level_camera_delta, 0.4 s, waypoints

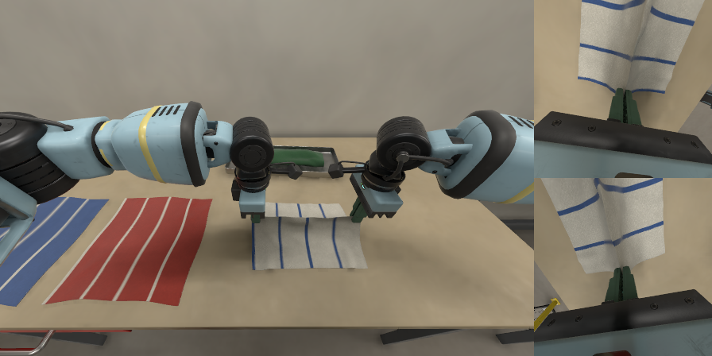R 220 368 256, -1 100 1, 0 -1 100, 3. L -27 370 256, 0 100 0, -1 0 -100, 3. Base. Head 0 43. Camera 1289, 0 68 73, 100 0 0

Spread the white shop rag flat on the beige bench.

R477444508499500499503 L477445509499499500503 B500500500 E500501
